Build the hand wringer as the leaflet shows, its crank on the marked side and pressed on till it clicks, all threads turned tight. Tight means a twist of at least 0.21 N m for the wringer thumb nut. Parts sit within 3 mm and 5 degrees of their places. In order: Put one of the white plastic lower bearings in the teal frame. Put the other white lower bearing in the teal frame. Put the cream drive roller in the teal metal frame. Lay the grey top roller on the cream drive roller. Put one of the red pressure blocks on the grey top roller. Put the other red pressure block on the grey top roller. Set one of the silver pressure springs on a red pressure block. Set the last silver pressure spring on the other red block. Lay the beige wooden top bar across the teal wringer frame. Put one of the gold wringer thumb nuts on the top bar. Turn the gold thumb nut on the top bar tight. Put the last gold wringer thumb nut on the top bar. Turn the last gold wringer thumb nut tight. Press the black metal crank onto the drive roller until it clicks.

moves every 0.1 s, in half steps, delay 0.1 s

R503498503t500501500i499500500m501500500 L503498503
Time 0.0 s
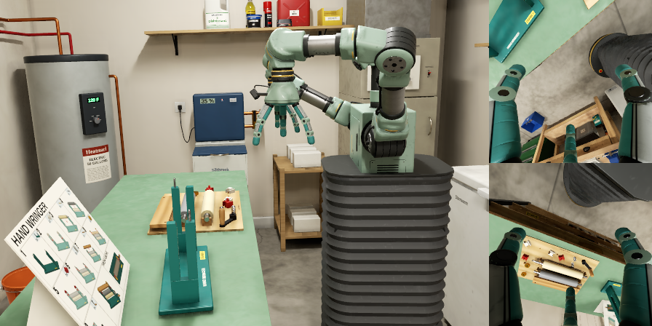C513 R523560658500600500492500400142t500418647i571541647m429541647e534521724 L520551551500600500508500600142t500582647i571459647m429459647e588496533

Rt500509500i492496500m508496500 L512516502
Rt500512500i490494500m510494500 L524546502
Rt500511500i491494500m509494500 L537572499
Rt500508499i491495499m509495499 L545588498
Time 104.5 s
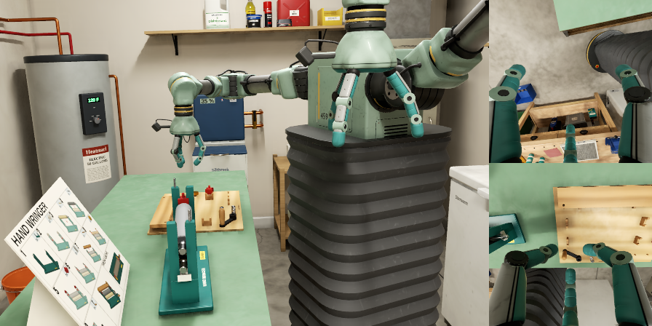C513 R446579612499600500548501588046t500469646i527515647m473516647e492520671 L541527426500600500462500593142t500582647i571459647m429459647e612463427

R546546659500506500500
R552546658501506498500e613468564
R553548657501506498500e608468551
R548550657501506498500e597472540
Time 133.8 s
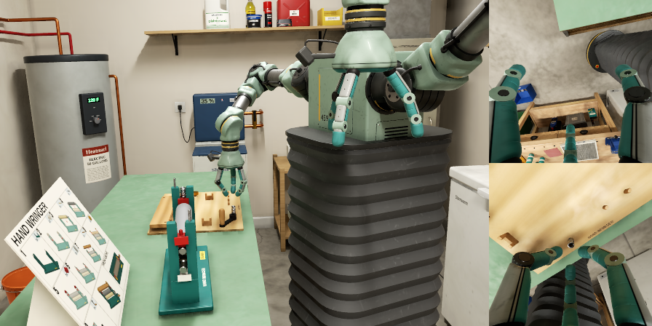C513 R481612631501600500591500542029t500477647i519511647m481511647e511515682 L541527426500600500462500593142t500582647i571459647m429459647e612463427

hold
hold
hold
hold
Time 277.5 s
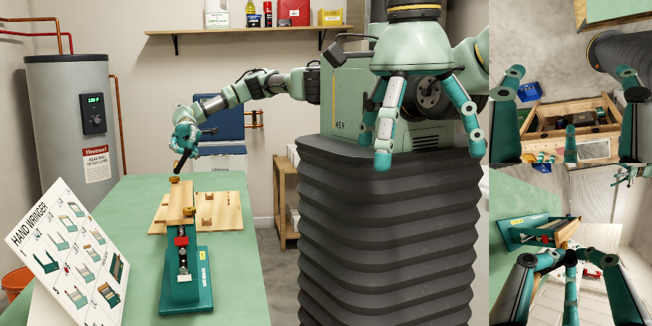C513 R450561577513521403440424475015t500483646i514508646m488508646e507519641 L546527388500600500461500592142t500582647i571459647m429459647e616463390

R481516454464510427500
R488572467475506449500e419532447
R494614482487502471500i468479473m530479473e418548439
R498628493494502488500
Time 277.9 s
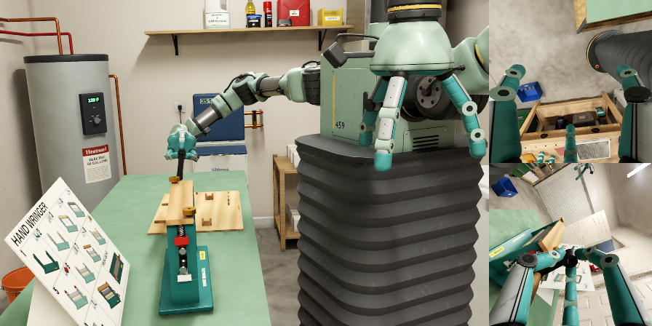C513 R447565571513502401418444488015t500483646i514508646m488508646e499522636 L546527388500600500461500592142t500582647i571459647m429459647e616463390

R501616498
R506592499
R506562499
R506536499
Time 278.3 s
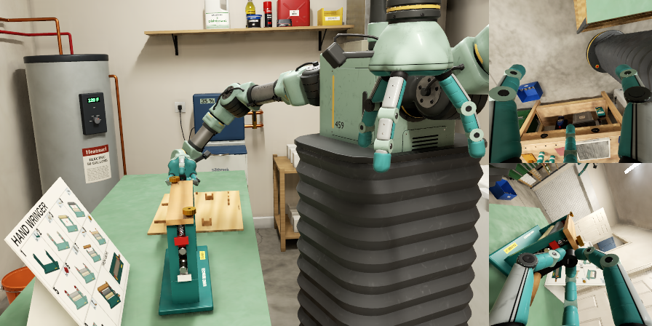C513 R447584571512500401416446490015t500483646i514508646m488508646e488533627 L546527388500600500461500592142t500582647i571459647m429459647e616463390

hold
hold
hold
hold
R503498500
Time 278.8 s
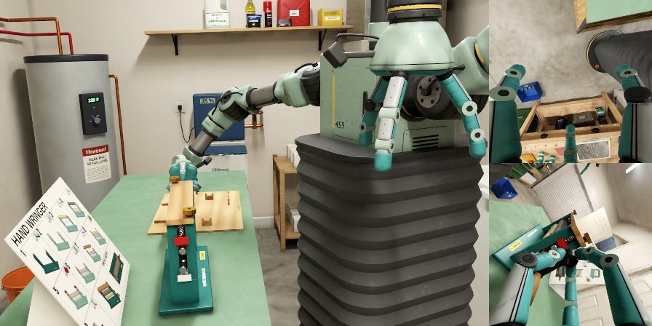C513 R447587571512500401416446490015t500483646i514508646m488508646e487534626 L546527388500600500461500592142t500582647i571459647m429459647e616463390

R503506500e494510495 L503506500e496510499
R503520500e494524495 L503522500e496526499
R501540498t500528481m530478473e494544495 L503542500e497544497
R501556498e495560493 L503558500e495558496
R503566500e495570491 L503568500e497564495
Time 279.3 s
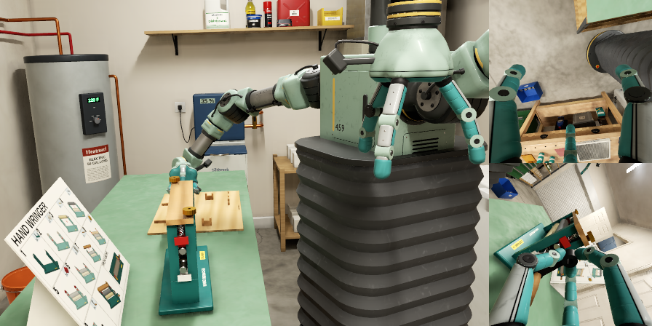C513 R447590571512500401416446490015t500483646i514508646m488508646e487537625 L546530388500600500461500592142t500582647i571459647m429459647e616466390

R503562500e495566493 L503564500e495562496
R503558500e497564495 L503560500e497558497
R503552500e497558497 L504554501e497554500
R503552500e498558499 L506552499e497554500
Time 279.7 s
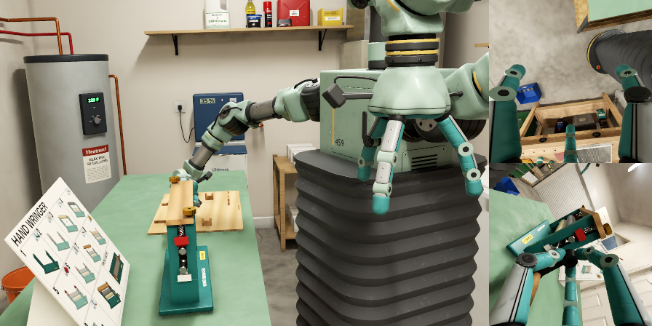C513 R447600571512500401416446490015t500483645i514508646m487507646e486547624 L546540388500600500461500592142t500582647i571459647m429459647e616475389

R503548500e500554500 L506548499e496552502
R503536500e503546505 L503536500e496546505
hold
hold
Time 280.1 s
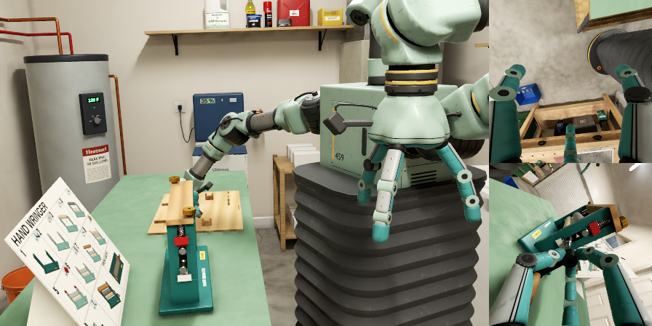C513 R447609571512500401416446490015t500483645i514508646m487507646e487556625 L546549388500600500461500592142t500582647i571459647m429459647e616485390

L503500500
hold
hold
hold
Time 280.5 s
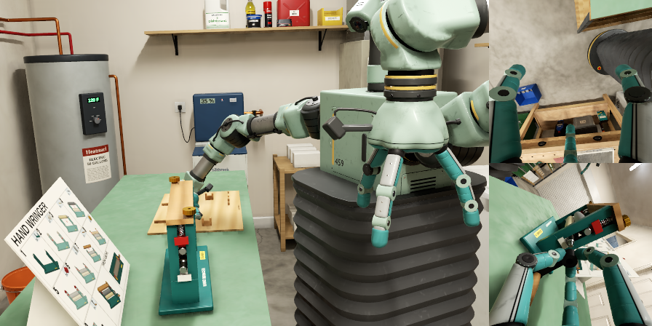C513 R447609571512500401416446490015t500483645i514508646m487507646e487556626 L546549388500600500461500592142t500582647i571459647m429459647e616485390

hold
R501498498500500497500
R502496494501500493500
R503496490501500486500i469479474m529478474
R504496485501500486500
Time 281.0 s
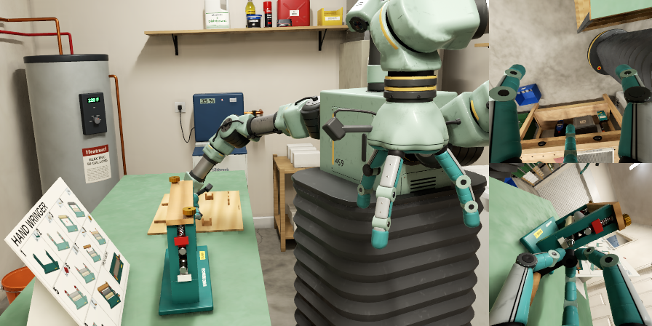C513 R447609570512500401415449490015t500483645i514508646m487507646e487556625 L546550388500600500461500592142t500582647i571459647m429459647e616485390

R505496484502502488500e502502504
R505496484e503504505
R505496484
R504496485
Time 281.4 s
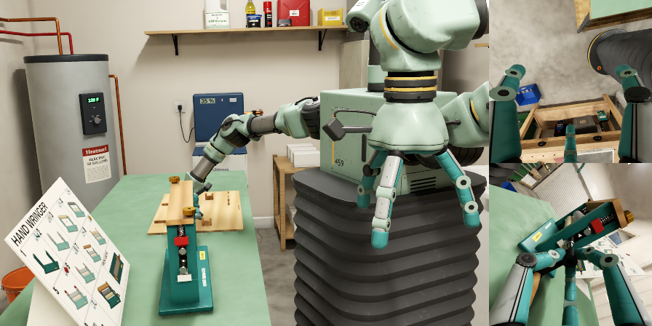C513 R447609568511500401412453490015t500483645i514507646m487507646e488556626 L546550388500600500461500592142t500582647i571459647m429459647e616486390

R504498483
R503498484
R504498483
R504496483
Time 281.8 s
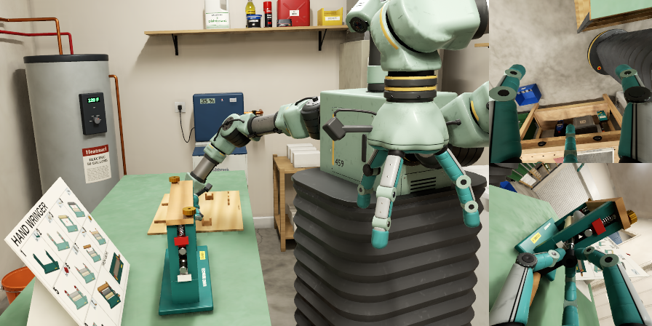C513 R447609565511500401412453490015t500483645i514507646m487507646e488556626 L546550388500600500461500592142t500582647i571459647m429459647e616486390

R505496484
R504496485
R504498485
R505498484
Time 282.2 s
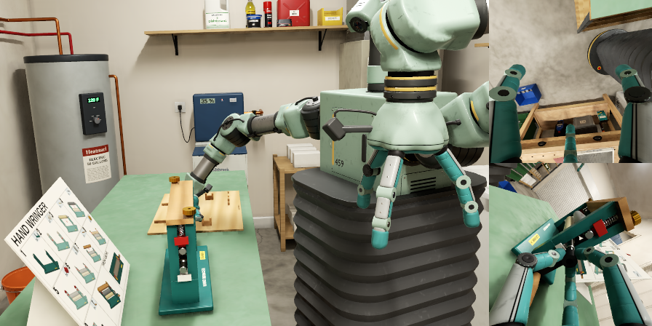C513 R448609563511500401412453490015t500483645i514507646m487507646e488556626 L546550388500600500461500592142t500582647i571459647m429459647e616486390

R504498483
R505498484
R505498484
R504498485
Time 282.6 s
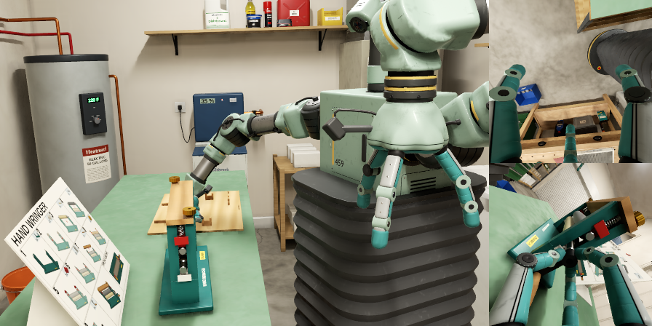C513 R448609560511500401412453490015t500483645i514508646m487507646e488556626 L546550388500600500461500592142t500582647i571459647m429459647e616486390

R504498488
R504498488
R504498488
R504498488
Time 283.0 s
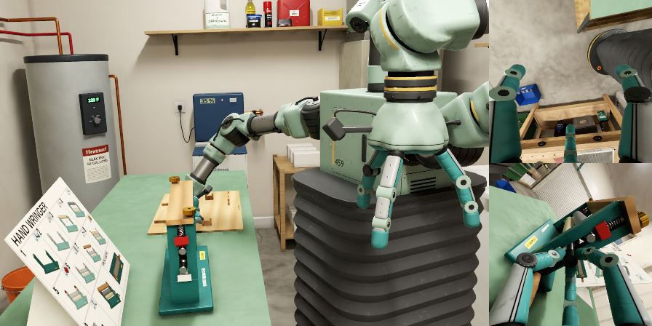C513 R448609559511500401412453490015t500483645i514508646m487507646e487556626 L546550388500600500461500592142t500582647i571459647m429459647e616486390

R503496500
R503498500
hold
R503498500
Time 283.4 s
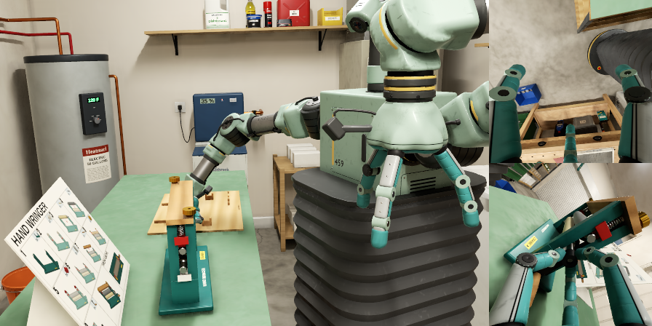C513 R448609559511500401412453490015t500483645i514508646m487507646e487556626 L546550388500600500461500592142t500582647i571459647m429459647e616486390

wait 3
R504498495
R505498491
R504498488
R505498484
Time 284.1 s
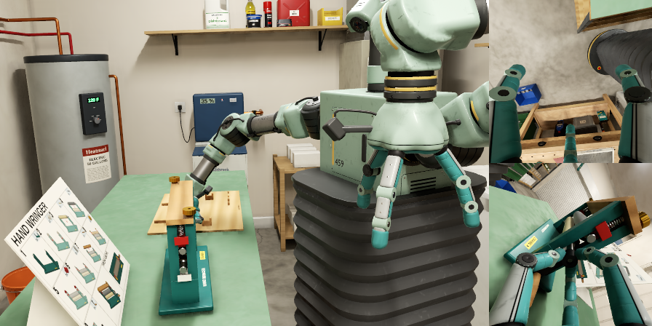C513 R448609559511500401412453490015t500483645i514508646m487507646e488556626 L546550388500600500461500592142t500582647i571459647m429459647e616486390

R505498481
R505498478
R506498477500498500500
R506498474
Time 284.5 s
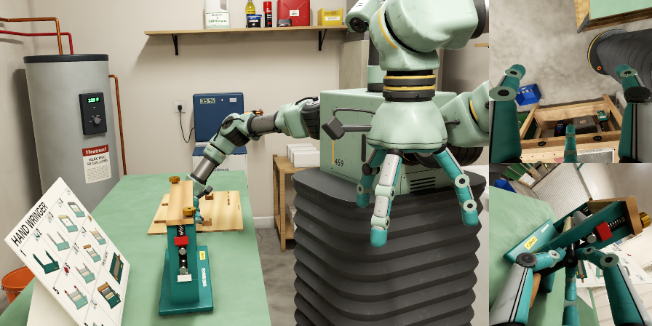C513 R448609558511500401412453491015t500483645i514508646m488508645e488555626 L545549389500600500461500592142t500582647i571459647m429459647e616486390

R507498472
Rt500527484i466480472m532481472
hold
hold
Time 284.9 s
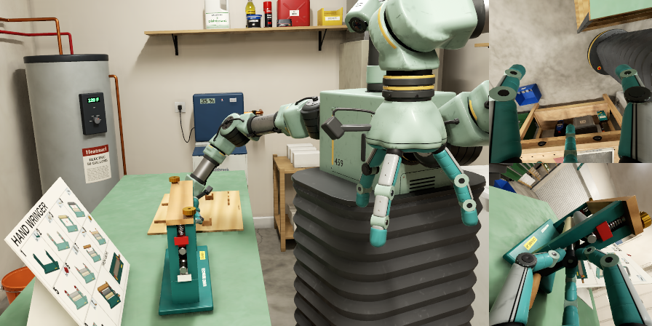C513 R448609558511500401412453490015t500483645i514508646m488508645e488555626 L545549389500600500461500592142t500582647i571459647m429459647e616486390

hold
hold
R505496484
R505496491
R503496497
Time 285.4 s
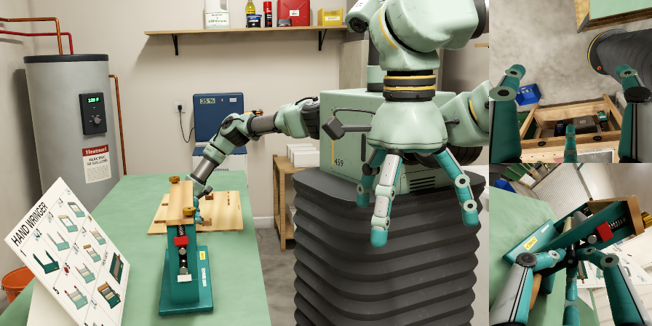C513 R448609558511500401412453490015t500484645i513509646m489509645e487555626 L546549389500600500461500592142t500582647i571459647m429459647e616486390

R502498504
R501498508
R501498514
R501498514
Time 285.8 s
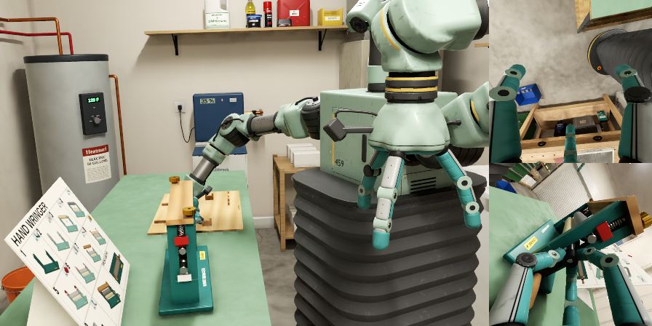C513 R448609558512500401412453489015t500483645i513509646m489508645e487556625 L546550388500600500461500592142t500582647i571459647m429459647e616486390

hold
hold
hold
hold
R501498506
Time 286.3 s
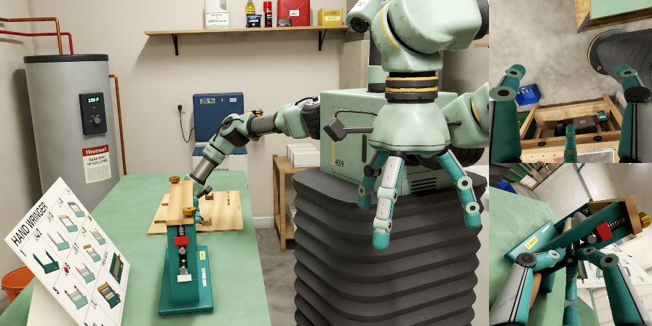C513 R448609559512500401412453489015t500483645i513509646m489508645e487556626 L546550388500600500461500592142t500582647i571459647m429459647e616486390

R502498501t500521488i473484480m525484481
Rt500508497i490494495m509494495
Rt500499500i501500500m499500500
Rt500498500i502501500m499501500
Rt500497500i502501500m498501500
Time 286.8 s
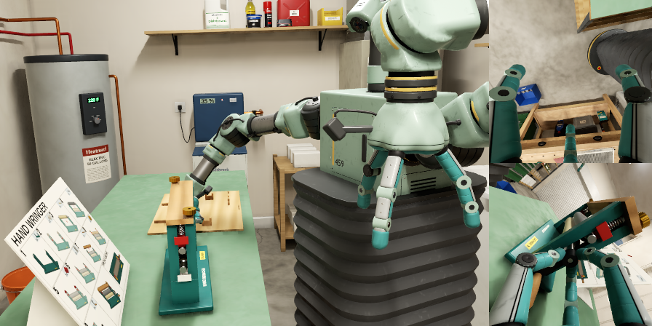C513 R448609559512500401412453490019t500482646i515510647m487509646e487556626 L546550388500600500461500592142t500582647i571459647m429459647e616486390

Rt500496499i502501499m497501499
Rt500490500i509505499m489505500
Rt500492501i509504500
hold
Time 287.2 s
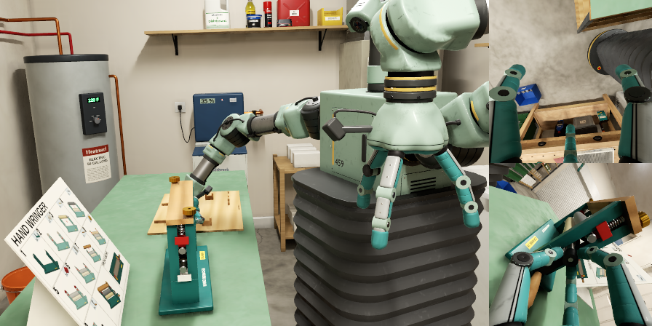C513 R448609559512500401412453490027t500477645i518512646m483511645e488556626 L546550388500600500461500592142t500582647i571459647m429459647e616486390

hold
R502496504i501500500
R500496523
R497498549
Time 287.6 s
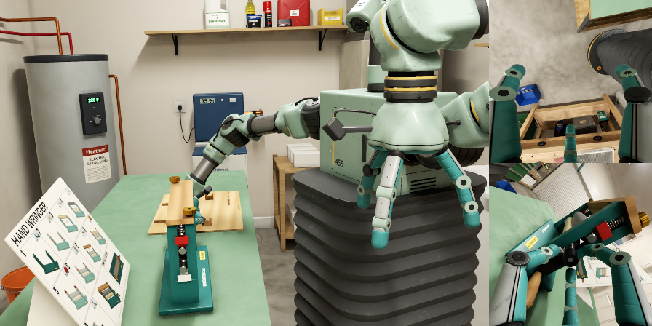C513 R448609559512500401412453490042t500471646i525515647m475515646e488556626 L546550388500600500461500592142t500582647i571459647m429459647e616486390

R492498576
R490496595
R488482606
R490470605
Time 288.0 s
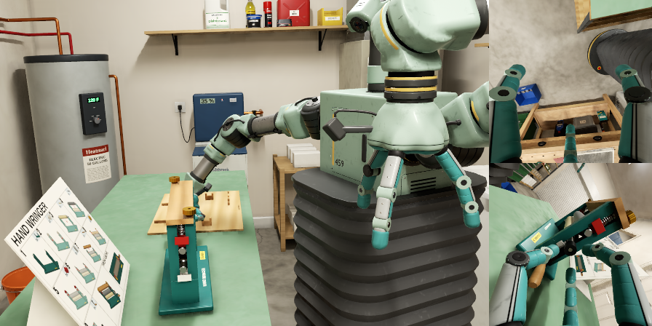C513 R447609569512500401412453490042t500471646i525514646m475515646e488557626 L546550388500600500461500592142t500582647i571459647m429459647e616486390

R492470576
R498478544
hold
R502494504
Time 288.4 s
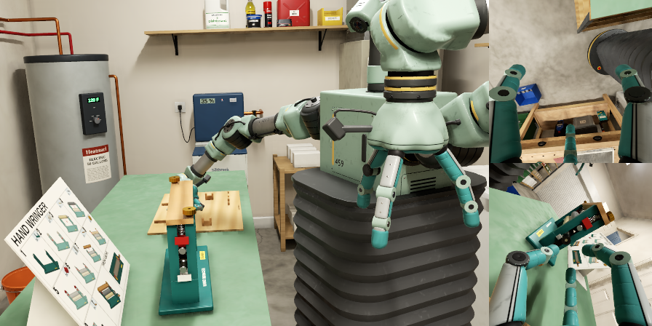C513 R445605582512500401412453490042t500471646i525514646m475515646e489558627 L546550388500600500461500592142t500582647i571459647m429459647e616486390

hold
hold
hold
hold
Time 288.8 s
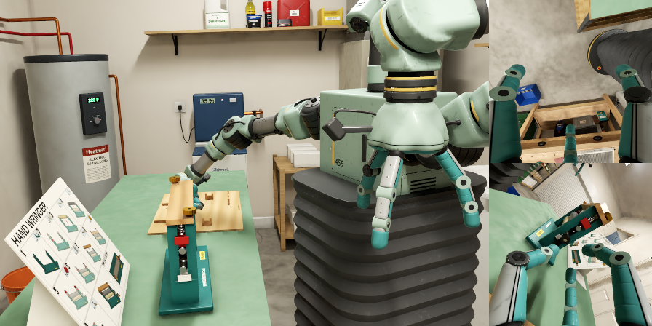C513 R445605583512500401412453490042t500471646i525514646m475515646e489558627 L546550388500600500461500592142t500582647i571459647m429459647e616486390

hold
hold
hold
hold
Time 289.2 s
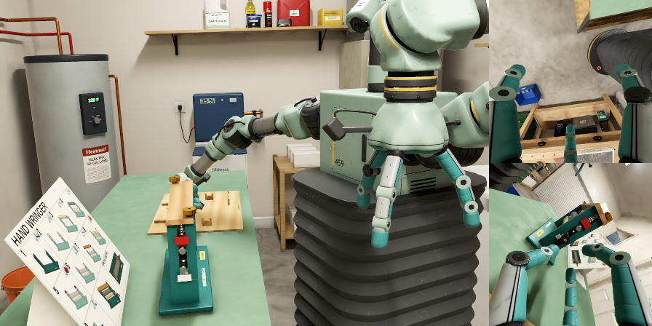C513 R445605583512500401412453490042t500471646i525514646m475515646e489558627 L546550388500600500461500592142t500582647i571459647m429459647e616486390

done
